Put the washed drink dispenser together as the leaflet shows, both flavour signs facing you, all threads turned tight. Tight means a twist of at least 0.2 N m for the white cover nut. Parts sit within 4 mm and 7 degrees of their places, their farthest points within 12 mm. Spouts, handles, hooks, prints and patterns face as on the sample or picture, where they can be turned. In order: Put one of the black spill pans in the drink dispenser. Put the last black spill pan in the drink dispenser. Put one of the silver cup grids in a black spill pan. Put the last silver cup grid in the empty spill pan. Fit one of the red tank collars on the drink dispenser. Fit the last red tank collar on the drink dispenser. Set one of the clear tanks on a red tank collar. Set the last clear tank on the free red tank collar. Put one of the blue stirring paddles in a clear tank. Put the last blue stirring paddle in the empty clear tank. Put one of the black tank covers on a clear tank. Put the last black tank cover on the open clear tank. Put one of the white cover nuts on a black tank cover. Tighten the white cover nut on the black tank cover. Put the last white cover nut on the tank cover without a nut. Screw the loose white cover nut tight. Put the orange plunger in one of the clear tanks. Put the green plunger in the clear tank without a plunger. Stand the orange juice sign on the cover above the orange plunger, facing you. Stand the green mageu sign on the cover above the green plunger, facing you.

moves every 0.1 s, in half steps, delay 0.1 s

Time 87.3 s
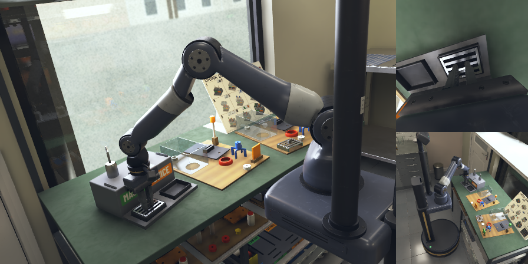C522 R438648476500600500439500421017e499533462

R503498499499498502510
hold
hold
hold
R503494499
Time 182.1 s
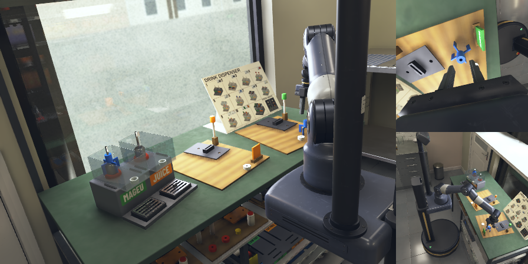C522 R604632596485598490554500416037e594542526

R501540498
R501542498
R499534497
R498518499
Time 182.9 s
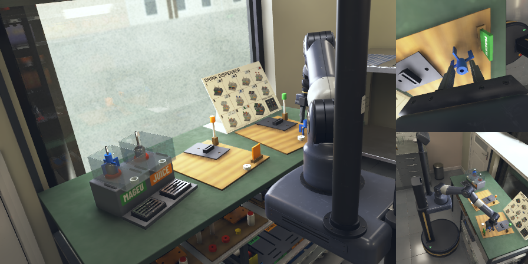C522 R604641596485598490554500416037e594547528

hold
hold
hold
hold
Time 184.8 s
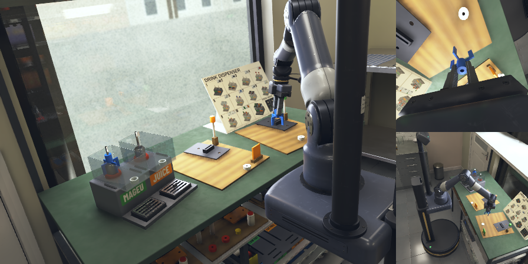C522 R563618580483598496523500403022e573516510

R402472459500524500500
R402472459499524502500
R403472460499524502500
R402470459500524500500
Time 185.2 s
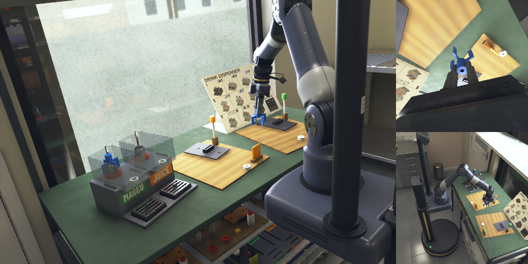C522 R542613571483598499505500400022e563509501

R403470458500524500500
R403472458499524502500
R402472459499524502500
R403472460500522500500
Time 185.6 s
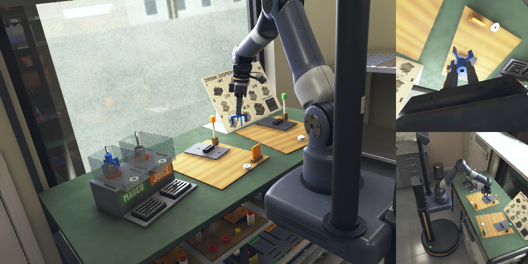C522 R523607564483599502489500401022e557506495

R403470460502524501500
R403472460501524503500
R402472459499524502500
R403472458500524500500
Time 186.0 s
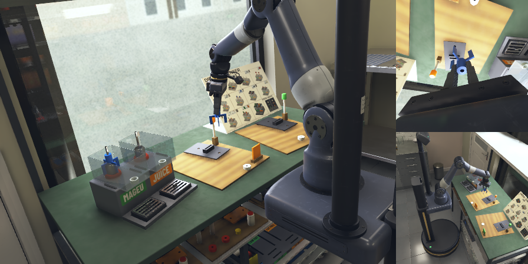C522 R502601555483598505472500404022e549504489

R403472458500524500500
R403470460499524502500
R405472462499524502500
R405472459500524500500
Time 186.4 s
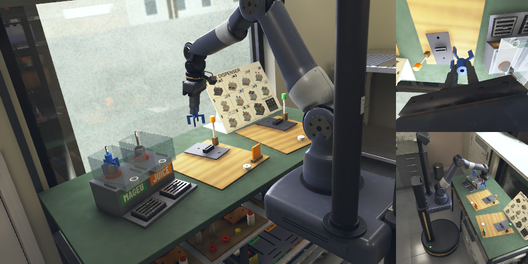C522 R478595546485598508453500412022e538506483

R405472459502524501500
R403472458501524503500
R405474459499524502500
R406474460500524500500
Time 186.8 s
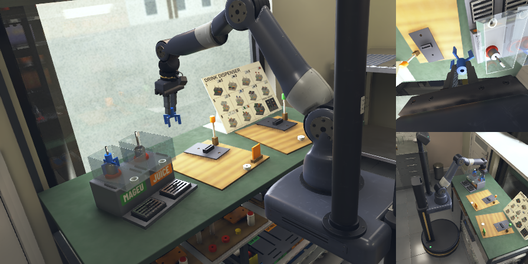C522 R456589537486598511438500422022e527511481

R403478460500524500500
R405482459501522503500
R417498465501520503500
R433510471500518500500
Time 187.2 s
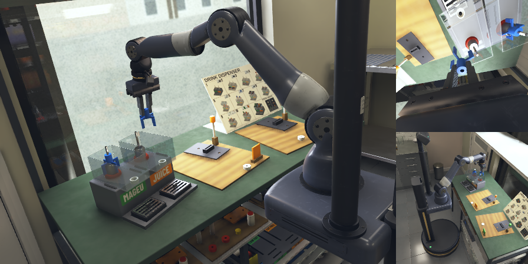C522 R435585528488598514425500434022e514522479

R464520482500510500500
R490522493
R504516501
R503508502
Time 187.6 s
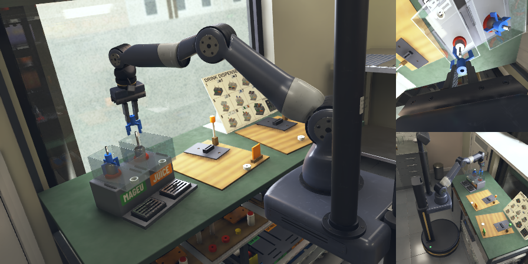C522 R428589525489598514421500439022e509527479

R502504501
R503500499
hold
hold
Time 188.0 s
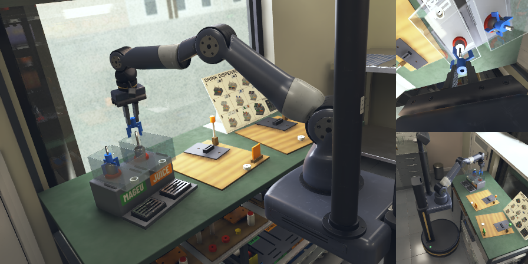C522 R428590526489598514421500439022e509527479

hold
hold
R506498502
hold
R507496500
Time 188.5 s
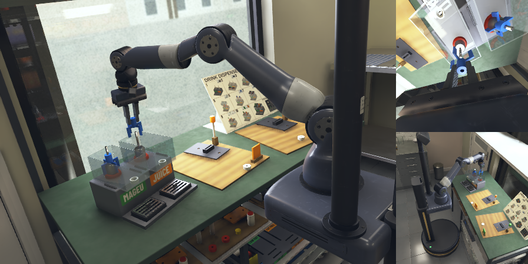C522 R428591526489598514421500439022e509527479

hold
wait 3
R503498499
hold
hold
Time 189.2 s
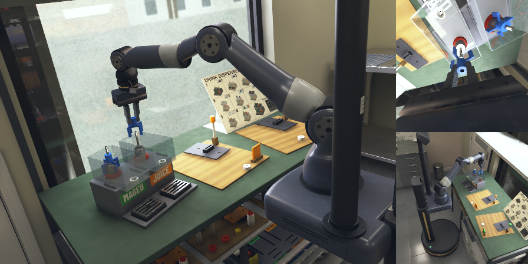C522 R428590526489598514421500439022e509526479

hold
R503508499
R503516499
R503516499
R503510499501500503500
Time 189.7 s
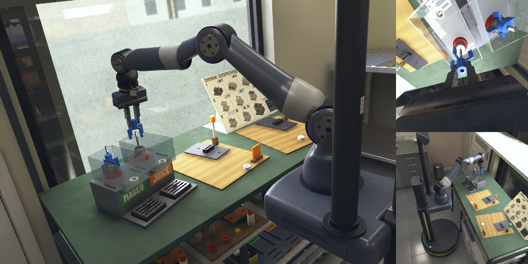C522 R428593526489598514421500439022e509527479

R503508499
R503508499
R503514499
R503522499
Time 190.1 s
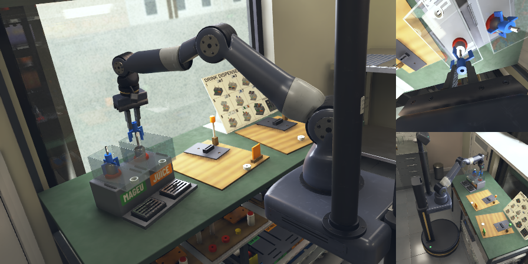C522 R428596526488598514421499439022e509527479

R503538499
R503554499
R504554501
R504544501
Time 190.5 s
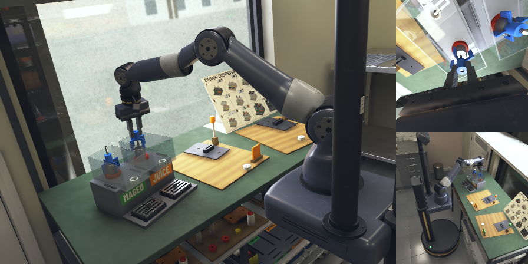C522 R428605526488598514421500439022e508529480

R503530499
R503518499
hold
hold
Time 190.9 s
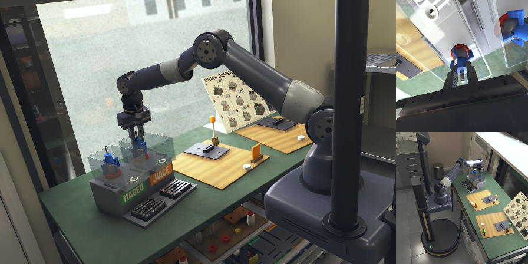C522 R428611526488598515421499439022e507531480

R503500499
hold
hold
R503498499
R503496499500500500510
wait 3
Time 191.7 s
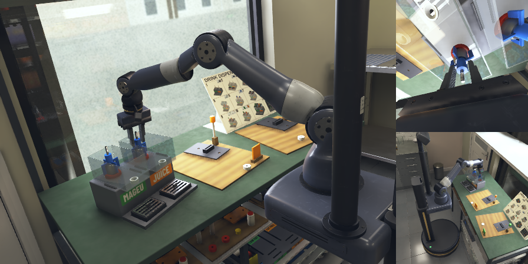C522 R428611526488598515421500439032e507531480

R503494499
R503480499
R504462501
R506442502
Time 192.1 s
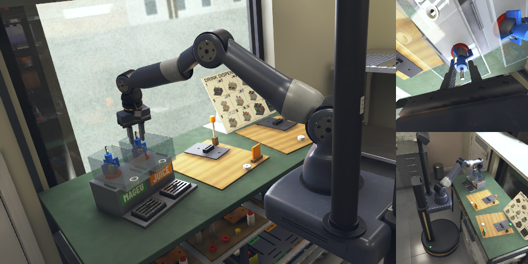C522 R428607526488598515421500439032e508529480

R513426506
R530424520500498500500
R548430536502494501540
R569462552502492501500
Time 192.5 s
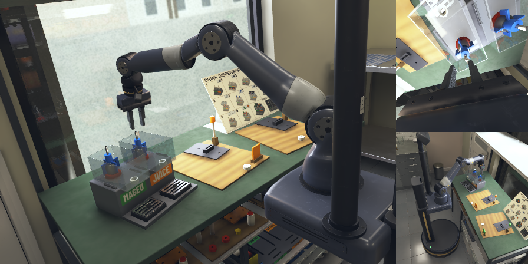C522 R434592530488598515422500437036e513523480

R579496562503492502500
R581524563503492502500
R579536559503490502500
R577546558502490501500
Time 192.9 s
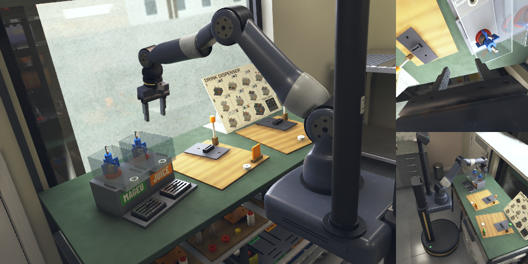C522 R450596543485598516427500432072e523516485

R577548558502492501500
R575550556503492502500
R575548556503492502500
R574548555503492502500
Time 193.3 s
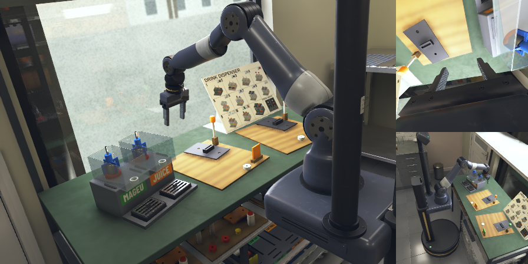C522 R466607556482597517431500427072e530516491

R574552555503492502500
R570554553502492501500
R569558552502492501500
R565566547502492504500
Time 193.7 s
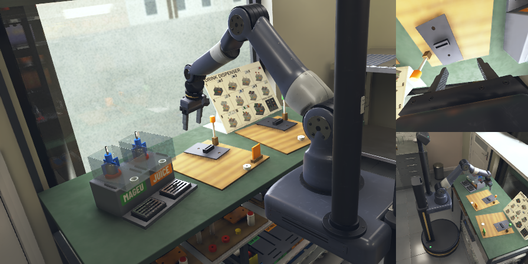C522 R479617566480597517435500424072e534518497

R558572542502494504500
R543572532502496501500
R526564518
R513546506
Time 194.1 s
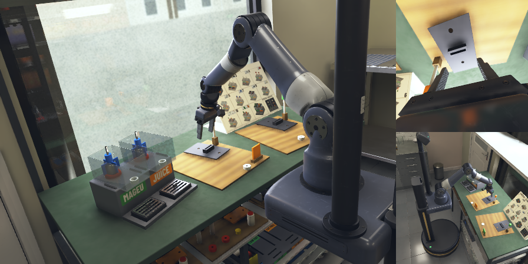C522 R490633574478596517439500421072e537524507

R504528501
R501516498
R501508498
R501502498
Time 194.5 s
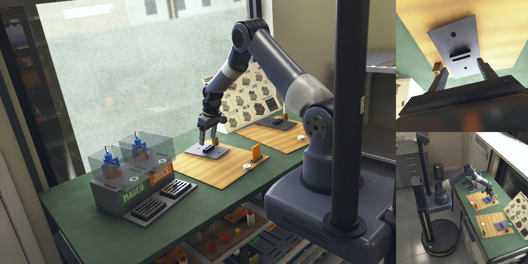C522 R491639575478596517439500421072e536529510

hold
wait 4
R499498497
hold
hold
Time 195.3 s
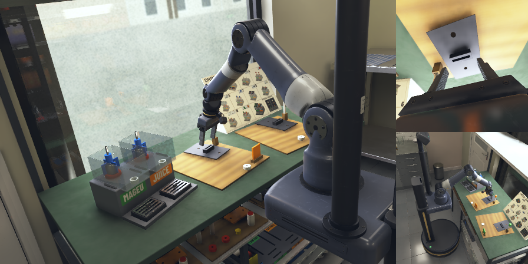C522 R490639575478596517439500421072e536529510

hold
R503514499
R503530499
R501540498
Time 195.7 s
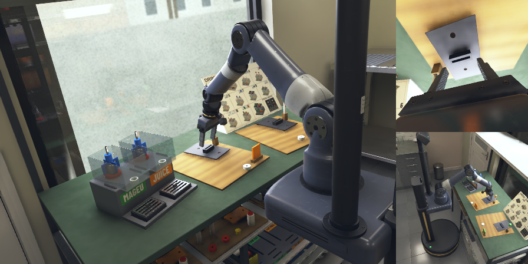C522 R490643575478596517439500421072e535531511

R501536498
R501526498
R501514498
R501506498
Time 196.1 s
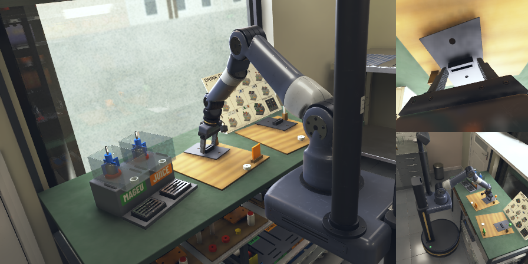C522 R490649575478596517438500421072e534534513

hold
hold
R503498499500500500460
R503498499500500500460
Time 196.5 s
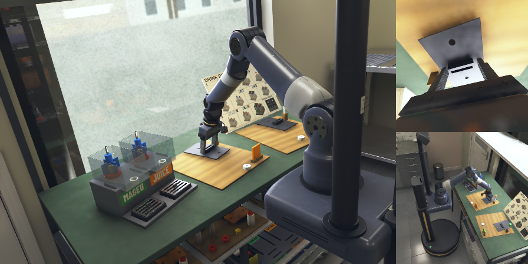C522 R490649575478596517439500421067e534535513

R502498501500500500460
R500498500502500501460
R501498498502500501490
R501498498500500500490
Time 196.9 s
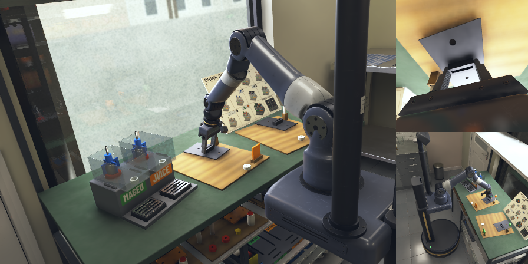C522 R490649575478596517439500421057e534534513

R501498498500500500490
R501498498
hold
hold
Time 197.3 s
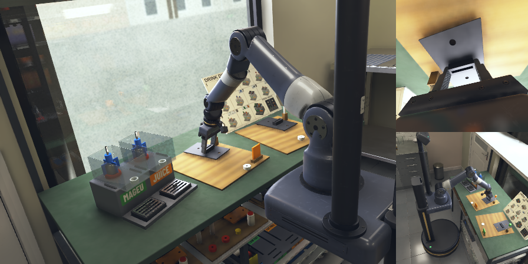C522 R490649575478596517439500421057e534534513

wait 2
R501480498
R501458498
R503430499
R501410498
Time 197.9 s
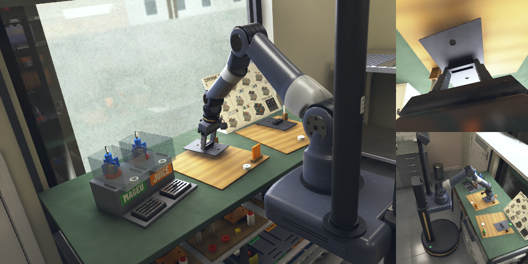C522 R490641575478596517439500421057e536529510

R498398496
R492394490
R484394481
R474398470
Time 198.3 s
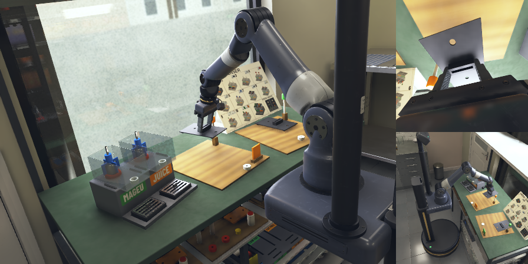C522 R488619573478596517438500421057e539518502

R465408456
R456418443
R448432435
R442444429
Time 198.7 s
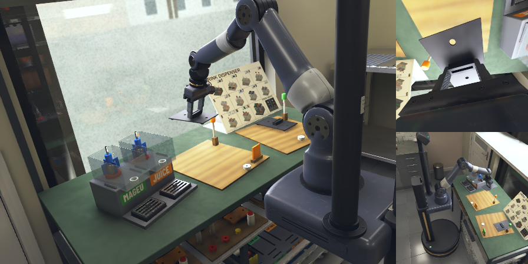C522 R479601561478596517438500421057e539510491

R438458424
R435466419
R435472419
R433472418
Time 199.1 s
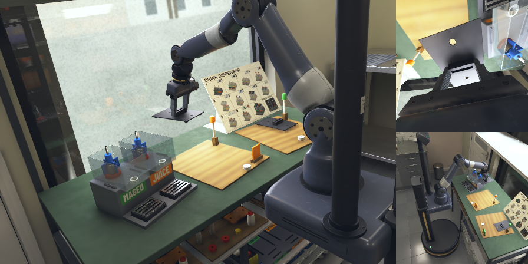C522 R467594547478596518438500421057e536507484

R433472418
R435474419499498502500
R435474419
R433474420
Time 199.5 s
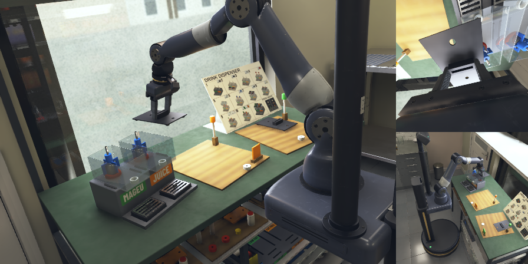C522 R452589529478596517439500421057e532506476

R435476419
R435476419500500500500
R435476419
R434480416
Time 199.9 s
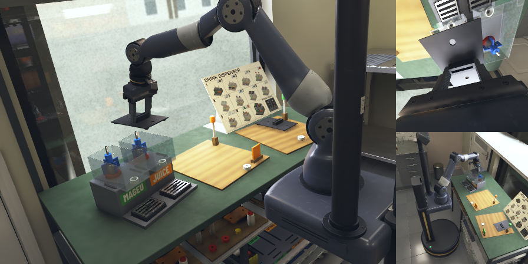C522 R435583510478596517439500421057e523509467

R434492416
R436504420
R449526436
R468542459
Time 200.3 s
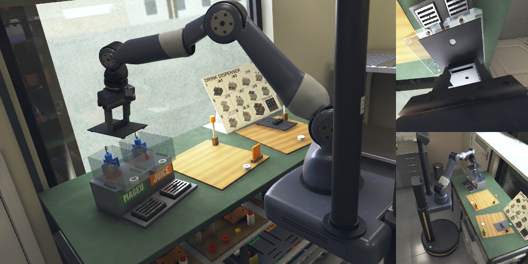C522 R421584493478596517439500421057e514515461

R486542481
R499530494
R503516499
R503508499
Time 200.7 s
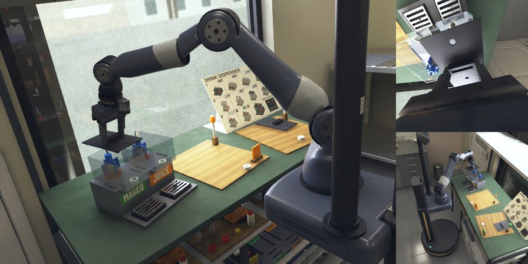C522 R419592490478596517439500421057e511517461

hold
hold
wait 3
R504496501
R506496502
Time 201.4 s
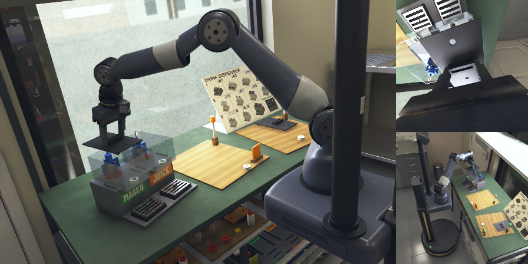C522 R419592490478596517439500421057e511517461

hold
hold
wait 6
R503510499
R503522499
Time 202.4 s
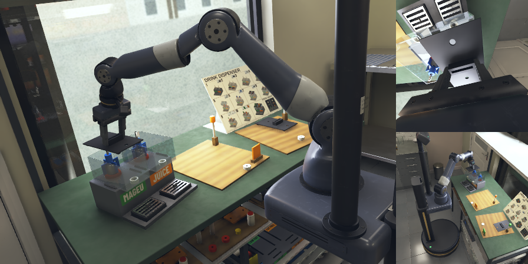C522 R419592491478596517439500421057e511517461

R503524499
R503520499
R503520499
R503520499
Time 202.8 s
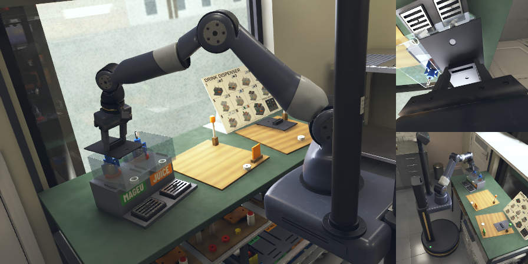C522 R419598491478596517439500421057e510518461

R503518499
R503516499
R504516501
R504512501
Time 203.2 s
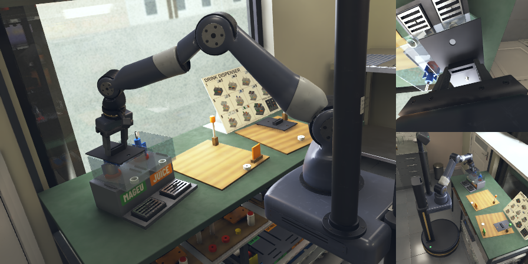C522 R419602491478596517439500421057e509519461

R503506499
hold
hold
R503498499
R503496499500500500510
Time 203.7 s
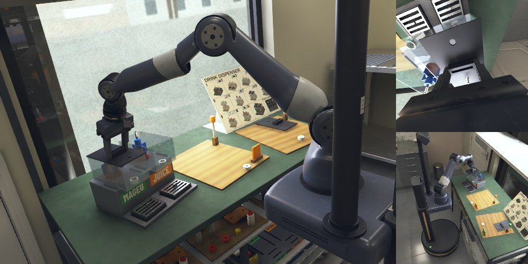C522 R419603491478596517439500421057e509520462

hold
hold
hold
R503494499
R503480499
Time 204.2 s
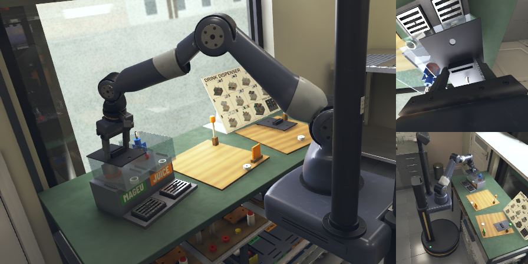C522 R419603490478596517439500421067e509520461

R505462503
R522448517
R544448535502502501505
R566464555
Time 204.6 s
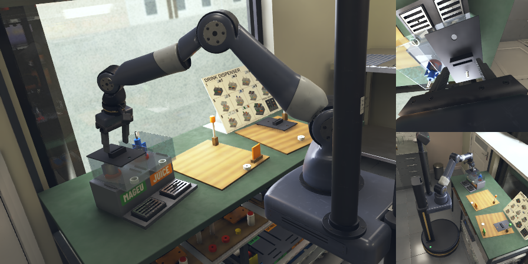C522 R422595493478596517439500421067e514515462

R579484569500502500500
R584500575500504500500
R584508572
R585512570502502501500
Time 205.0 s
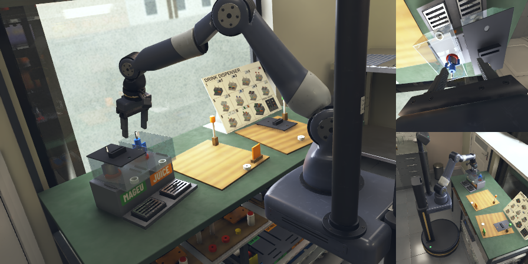C522 R438593507478596518437500422072e525507467

R586514573502504501500
R587516574
R586518573500504500500
R584516572
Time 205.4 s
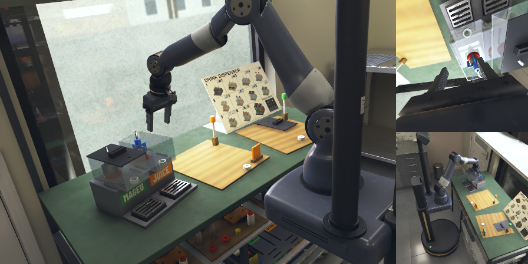C522 R456597523477596519435500424072e534504472

R584516572502504501500
R584516572
R586516573
R586516573502504501500
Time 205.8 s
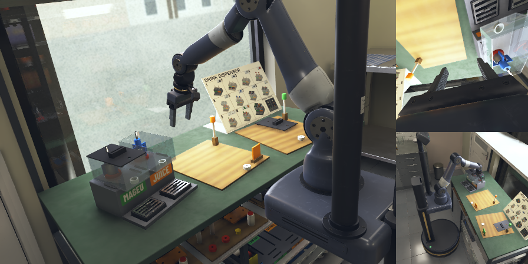C522 R474600539477595520434500425072e541502478

R587518572
R583516569501504498500
R584518572501504498500
R584518572502504501500
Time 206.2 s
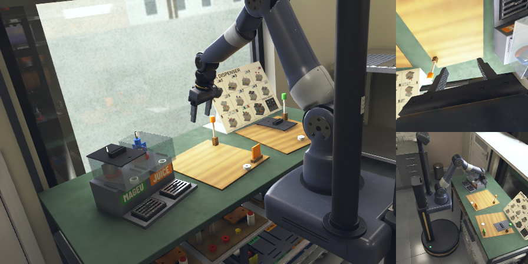C522 R490604552477595521432500427072e546503484

R584518572
R584516572502502501500
R582516571502504501500
R585516570
